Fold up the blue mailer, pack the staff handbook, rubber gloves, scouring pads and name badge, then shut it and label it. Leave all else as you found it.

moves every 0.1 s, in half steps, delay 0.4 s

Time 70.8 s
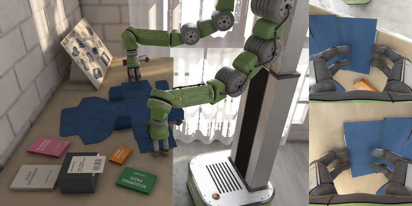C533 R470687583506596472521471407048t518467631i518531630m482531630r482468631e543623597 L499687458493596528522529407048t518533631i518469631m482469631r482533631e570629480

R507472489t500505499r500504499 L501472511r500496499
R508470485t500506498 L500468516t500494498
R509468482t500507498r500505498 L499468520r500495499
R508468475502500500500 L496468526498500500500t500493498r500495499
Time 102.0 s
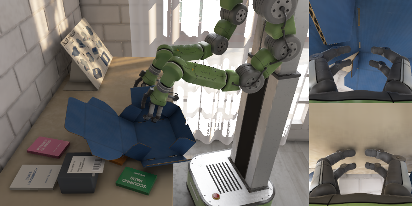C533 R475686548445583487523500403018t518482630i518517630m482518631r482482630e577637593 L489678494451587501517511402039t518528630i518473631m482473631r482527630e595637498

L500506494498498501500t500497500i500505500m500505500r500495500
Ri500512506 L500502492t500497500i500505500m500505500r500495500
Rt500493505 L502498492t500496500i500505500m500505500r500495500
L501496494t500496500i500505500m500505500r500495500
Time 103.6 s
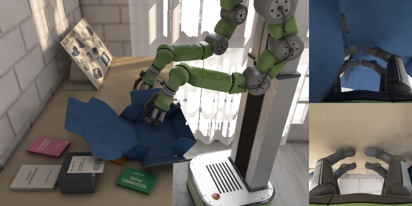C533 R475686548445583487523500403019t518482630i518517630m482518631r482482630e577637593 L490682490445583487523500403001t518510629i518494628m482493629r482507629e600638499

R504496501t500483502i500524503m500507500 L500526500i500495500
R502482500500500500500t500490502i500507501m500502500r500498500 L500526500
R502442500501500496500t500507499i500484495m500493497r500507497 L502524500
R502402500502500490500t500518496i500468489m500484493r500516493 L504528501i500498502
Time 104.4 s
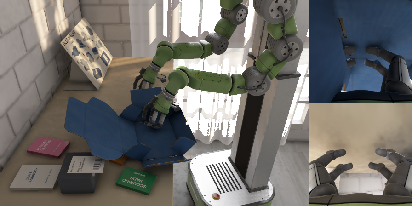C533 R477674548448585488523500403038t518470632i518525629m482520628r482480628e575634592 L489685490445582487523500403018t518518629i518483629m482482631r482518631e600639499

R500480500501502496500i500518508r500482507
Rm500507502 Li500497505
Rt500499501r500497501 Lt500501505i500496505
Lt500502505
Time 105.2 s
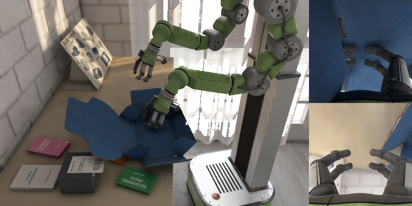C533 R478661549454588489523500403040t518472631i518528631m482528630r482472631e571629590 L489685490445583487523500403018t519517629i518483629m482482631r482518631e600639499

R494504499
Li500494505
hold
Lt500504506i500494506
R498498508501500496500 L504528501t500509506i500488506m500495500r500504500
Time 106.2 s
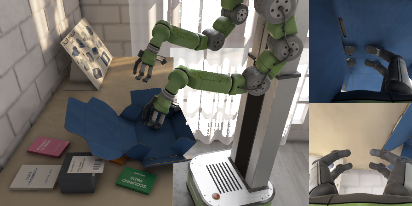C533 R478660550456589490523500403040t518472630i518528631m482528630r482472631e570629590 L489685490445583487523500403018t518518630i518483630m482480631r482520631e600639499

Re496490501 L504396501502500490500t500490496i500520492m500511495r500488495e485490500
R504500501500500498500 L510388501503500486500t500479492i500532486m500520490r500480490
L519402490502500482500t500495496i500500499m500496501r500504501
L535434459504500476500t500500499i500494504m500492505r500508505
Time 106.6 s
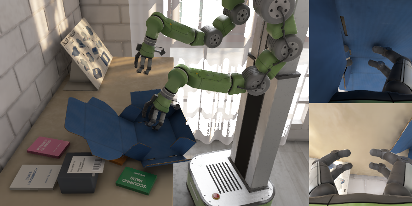C533 R479658564469595492523500403040t518472630i518528631m482528630r482472631e568624591 L490682490447584487523500403060t518538636i518462634m482473631r482528631e599638499

L545464437505500472500t500505501i500487506m500487506r500513506
L543480437506500477500m500494502
L532486454504500483500
L518494476i500499500r500502500
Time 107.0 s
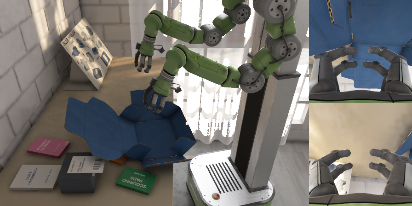C533 R480658565470595493523500403040t518472630i518528631m482528630r482472631e568624591 L494660487458590490523500403034t518527630i518477629m482478629r482522629e591633498

hold
hold
hold
hold
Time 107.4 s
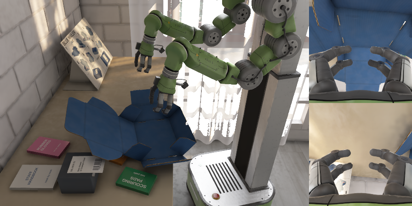C533 R480658564470595493523500403040t518472630i518528631m482528630r482472631e568624591 L501658477469595493523500403040t518528631i518472631m482473631r482527631e589630496

hold
R504498501 L504498501
R506498501
hold
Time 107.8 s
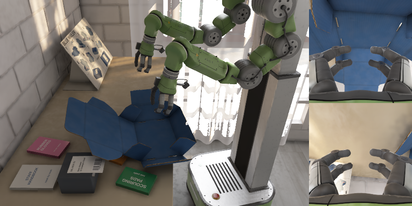C533 R480658564470595493523500403040t518472630i518528631m482528630r482472631e568624591 L501658477470595493523500403040t518528631i518472631m482472631r482528631e589630496

hold
R500498500t500501500i500499500r500501500 L500502498501500496500
R495494497t500505500i500495500m500495500r500505500 L495514480502502482500t500505502i500494502m500494502r500505502
R490488491497498497500 L489528462506506467500t500508507i500489509m500489509r500511509
R483482485495498495500t500504500i500495500m500495500r500505500 L485550453508508461500t500511510i500489510m500489510r500511510
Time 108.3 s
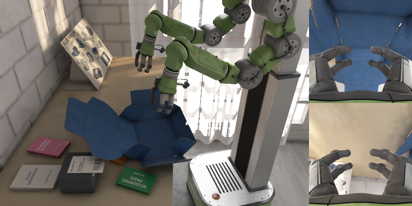C533 R480657565470595493523500403040t518472630i518528631m482528630r482472631e568624591 L501657477470595493523500403040t518528631i518472631m482472631r482528631e589630496

R478480482495498495500t500502500i500495500m500495500r500505500 L487570455508506461500
R476478482495498495500t500502500i500495500m500495500r500505500 L495594472504504474500t500505504
R478476482495500495500t500502500i500495500m500495500r500505500 L501600490t500501501
R479474484493500494500t500503500i500495500m500495500r500505500 L506582501t500502501
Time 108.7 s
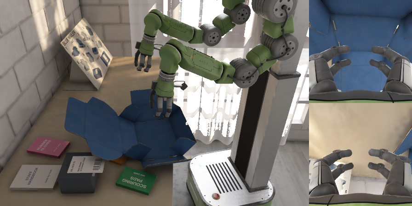C533 R478655563472596491524498403030t518476630i518523631m482523630r482477631e564622590 L499664471489599497520500402058t518536638i518462639m482462639r482538639e577625492

R481476485493498494500t500504500i500495500m500495500r500505500 L505548503t500499500
R485482488t500504500i500495500m500495500r500505500 L503530503t500499499
R486488490497500497500t500504500i500495500m500495500r500505500 L501520502t500499499
R493494494t500504500i500495500m500495500r500505500 L501518502
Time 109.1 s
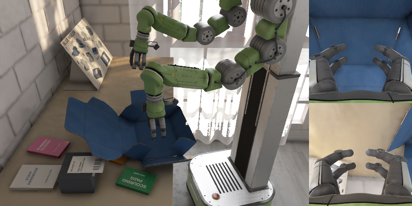C533 R473652559476596488524494403023t518479630i518518631m482518630r482482631e556619588 L498682467502600500518500402065t518540642i518460641m482460641r482540641e572628489

Rt500504500i500495500m500495500r500505500
Rt500504500i500495500m500495500r500505500 Lm500499501
Rt500505500i500495500m500495500r500505500
R498500500t500505500i500496500m500495500r500505500 Lr500499501
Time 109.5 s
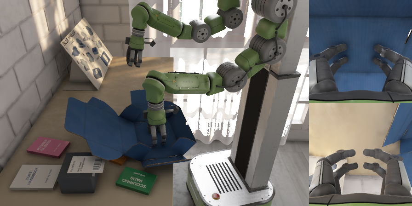C533 R470648556479596485524490403012t518483631i518512631m482512630r482488631e551616586 L499686467500600500518500402063t518540641i518460641m482461641r482541641e572629490

Rt500505500 Lt500500501
R496500499t500505500 Li500499502
R495500497t500505500
Rt500502498i500495497m500495497r500506497 Lr500499501
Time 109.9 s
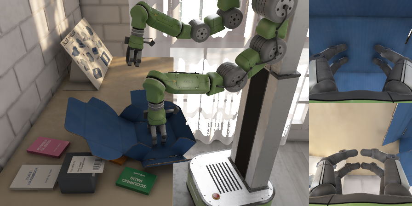C533 R470648556479596484524490404001t518489631i518506631m482507631r482493631e551616586 L499686467500600500518500402064t518540641i518460640m482461641r482541641e572630490

Rm500494497 Lm500498502
Rt500501498 Lr500498501
Rr500505497
Ri500496498m500495497 L502516500t500501500
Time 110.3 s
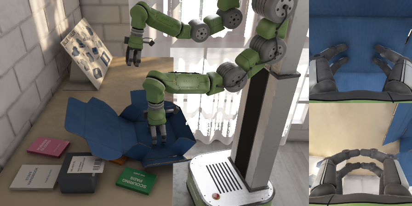C533 R469648556479596484524490404000t518494632i518506632m482506632r482494632e551616586 L499685467500600499518500402064t518540641i518460641m482461641r482541641e572629490

Rr500504497 L502510500m500498501
Rm500496497 L500508508
L499508518
Ri500497498 L496510532500498500500
L495510546r500498500
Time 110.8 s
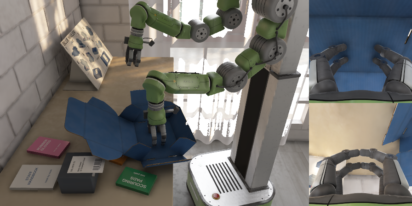C533 R469648556479596484524490403000t518492631i518505631m482506631r482494632e551616586 L499685467500600500518500402064t518540642i518460642m482460642r482540642e572629489

Rr500503498 L493510562i500496501
R501500502t500501499m500497498 L490510574500498498500i500495501m500496501
L486508579i500494501
L486508581m500496501
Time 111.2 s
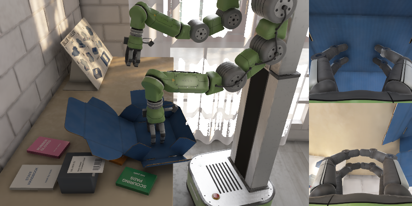C533 R469648556479597485524490403000t518492631i518505631m482506631r482494631e551616586 L497685472499600500519500402062t518540642i518463641m482461642r482541642e572629491

L486510581i500494501m500495501
L488510581500498500500i500494500m500495500r500498499
L487510583
Rr500503498 L487508583500498498500
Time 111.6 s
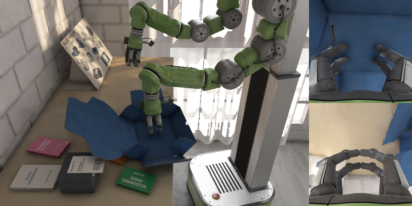C533 R469648556479597485524490403000t518492630i518505631m482506631r482494631e551616586 L494685487500600500520500402063t518540642i518462642m482461642r482540642e570628495

L485508583500498498500i500494501m500494500r500501500
Rm500498498 L485508583500498500500i500494501
Rr500502498 L488508573i500494501m500495501
Ri500498498 L492508558i500494501m500495501
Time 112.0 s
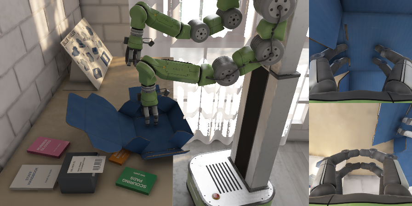C533 R469648556479597485524490403000t518492630i518505631m482506631r482494631e551616586 L490685503500600500521500402063t518540641i518461641m482461641r482538641e567627500

L497508536
L501508519
Li500494501
hold
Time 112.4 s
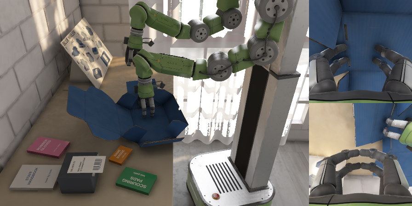C533 R469648556479597485524490403000t518492630i518505630m482506630r482494630e551616586 L486685518500600500522500402064t518540641i518460641m482460641r482539641e563625505

Lm500495501
R501500502t500501499 Li500494501
R501500513499498496500t500496500i500504500m500504500r500496500 Li500494502m500496502r500501501
R500500525500498492500t500485502i500517501m500517501r500483501 L505508505
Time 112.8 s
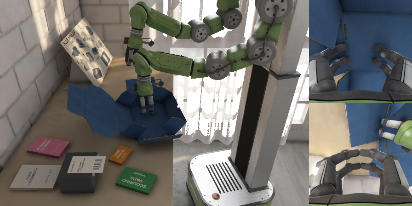C533 R469648556479597485524490403000t518492630i518505630m482506630r482494630e551616586 L486685520500600500522500402064t518540641i518460641m482459641r482539641e562624506

R500500539500500485500t500478501i500525501m500526501r500474501 L498508524
R500500549499500481500t500481501i500522500m500522500r500478500 L492510548m500496501r500501500
R499498553499500481500 L489510559498498500500
R498502555499500481500r500496499 L488510563i500495501
R499502553499500481500i500502500m500501500 L489510561
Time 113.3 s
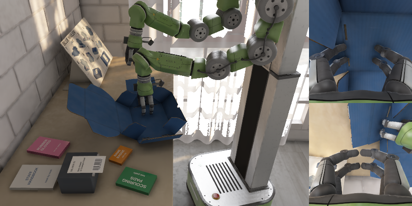C533 R469648559483597484525489404015t518482631i518514631m482516631r482484631e549614588 L486685520500600500522500402064t518540641i518460642m482460642r482540641e561624507

R501504552499500481500t500501499 L489510559
R504514549497500487500m500499500 L493510552i500495500m500496500
R507524545493500494500r500501500 L497508538
R510530542492500498500m500499500 L500498516t500499500
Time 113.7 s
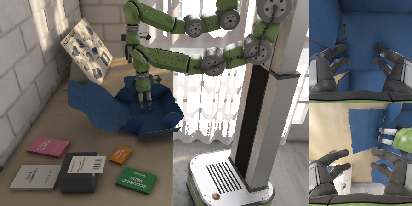C533 R469648571497598483523484404048t518468632i518531630m482533630r482468631e544609591 L483685532499600500523500403065t518541642i518460642m482460642r482540641e557621512

R511532540492500500500i500499500m500499500 L502486492500498498500
R508540527492500498500m500499500r500501500 L512478443504500501500m500498500
R504544509494500499500 L527478393510502502500i500502500m500502500
R502538499496500499500 L536488365516502504500i500504500m500503500
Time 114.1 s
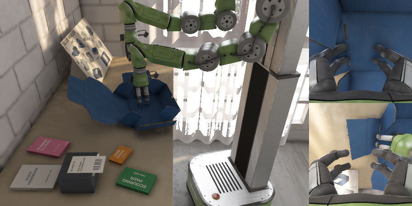C533 R470652580505598479521479405047t518468631i518532630m482532630r482468630e543609595 L480685540500600500523500403065t518541641i518460641m482460641r482540641e553619515

R505528497 L534494364517502504500
R504516499 L523510409512502501500
R501506502500500502500 L509522465504500499500
L500528498
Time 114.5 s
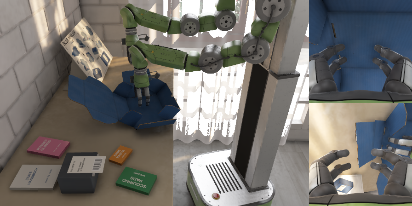C533 R471661585506596474521473406046t518469631i518531630m482531630r482469630e543614597 L483682526499600505522505403067t518540642i518456642m482458642r482540641e562623505

L501526502
L503524503t500501500
L506522501t500501501r500500501
R499500496
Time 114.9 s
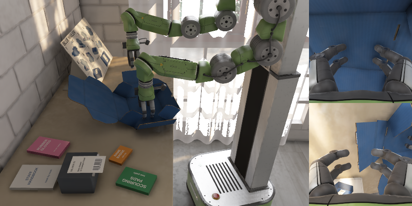C533 R471664585506596473521473406046t518469631i518531630m482531630r482469630e544615597 L487684511497599512521513403064t518539641i518459642m482459642r482540641e565625500

hold
hold
Lt500502502r500501502
hold
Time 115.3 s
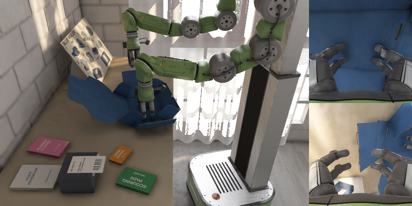C533 R471664585506596473521472406046t518469631i518531630m482531630r482469630e543615597 L487685511497599510522510403064t519539640i518459642m482459642r482540640e565625501

R502498499 Lt500502503
hold
Lt499503502r500501502
Lt499503502
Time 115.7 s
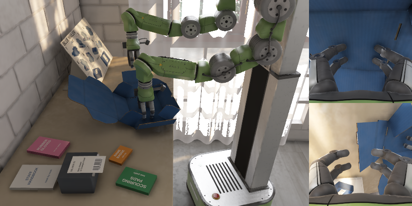C533 R471664585506596473521472406046t518469631i518531630m482531630r482469630e544615597 L487685511497600509522510403064t519539640i518459642m482459642r482540640e565625501

Lr500502502
R501518496
R502554490e505520497
R504570483e508524494
R505554472 Lt500503502
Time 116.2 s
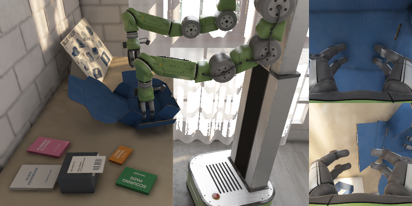C533 R472664585506596473521472406046t518469631i518531630m482531630r482469630e544615597 L487685511498600509522509403064t518539641i518459642m482459642r482540641e565625501

R508526461
R512510452
R511492449500498500500
R510470453 Lt499504501
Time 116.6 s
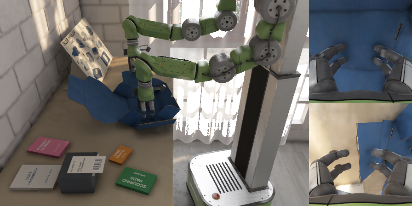C533 R472675582506596473521472406046t518469631i518531630m482531630r482469630e545619596 L487684511498600509522509403064t518539641i518459642m482459642r482540641e565625501

R509454455500500500500
R510450453
R513450441
R516456428
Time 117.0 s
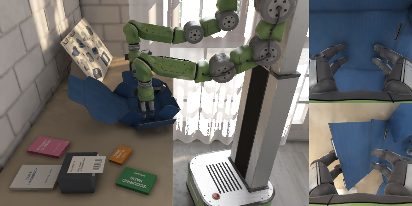C533 R475673572506596473522473406046t518469631i518531630m482531630r482469630e547620593 L487684511498600509522509403064t518539642i518459642m482459642r482540641e565625501

R517460416
R519470410
R518478412
R515490423 Lr500502501
